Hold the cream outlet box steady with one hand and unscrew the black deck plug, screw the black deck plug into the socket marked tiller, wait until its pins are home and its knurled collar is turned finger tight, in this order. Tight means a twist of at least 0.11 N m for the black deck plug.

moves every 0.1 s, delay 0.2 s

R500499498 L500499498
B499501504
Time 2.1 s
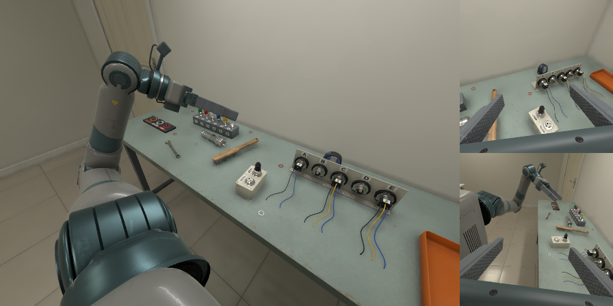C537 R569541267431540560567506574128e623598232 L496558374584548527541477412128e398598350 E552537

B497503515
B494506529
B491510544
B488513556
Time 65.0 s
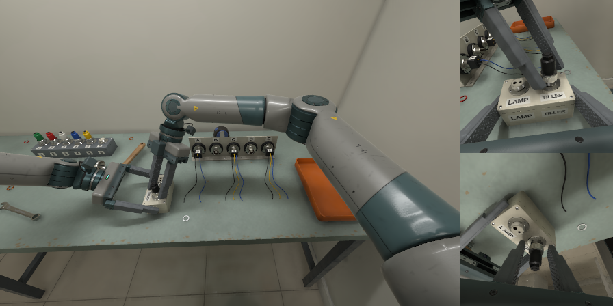C542 R439615335473590466577499436044e542553344 L439625342588547506507500400120e345534288 E495541

R501499499519500486500
R502499499519500486500
R502498499519500486500
R502499500518496487500
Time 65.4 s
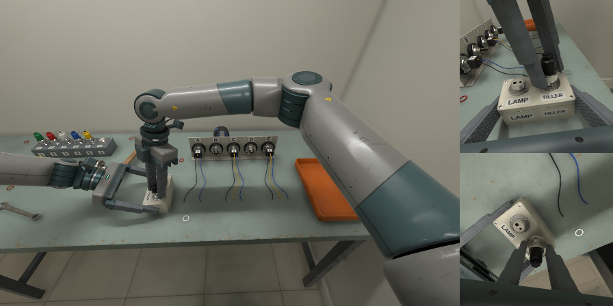C542 R439615335489598486577500436037e532540342 L439625342588547506507500400120e345534288 E495541

R501499499514478492500
R501499499508456496500
R501499499503440499500
R501499500501433500500
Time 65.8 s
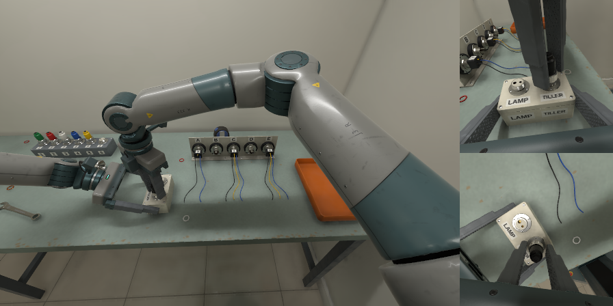C542 R439615335499600499588500453037e524533339 L439625342588547506507500400120e345534288 E495541

R501499499500431500500
R501499499501431500500
R501499499500430500500
R501499499500430501500
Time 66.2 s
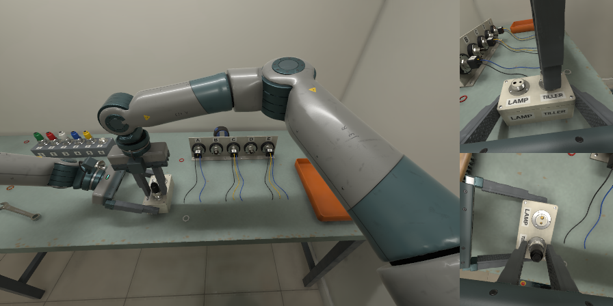C542 R439615335500600500596500529037e523537339 L439625342588547506507500400120e345534288 E495541

R501499500500431501500
R501500499500431500500
R501499499500431500500
R501499499500430500500
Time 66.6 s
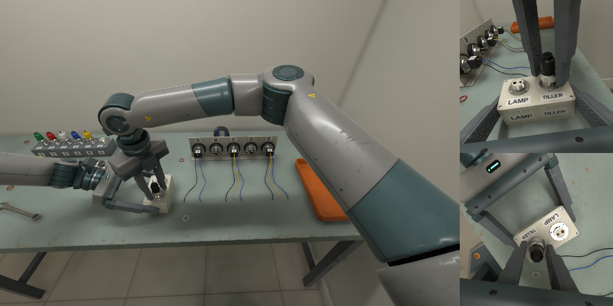C542 R439615335500600500536500593037e524540340 L439625342588547506507500400120e345534288 E495541

R501499499500430500500
R501499499500431500500
R501499499500431500500
R501499499500431501500
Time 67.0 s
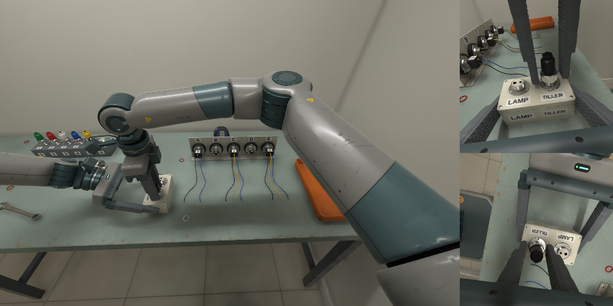C542 R439615335500600500467500594037e524543340 L439625342588547506507500400120e345534288 E495541

R501499499500430500500
R501499499500430500500
R501499499500430500500
R501499499500431500500
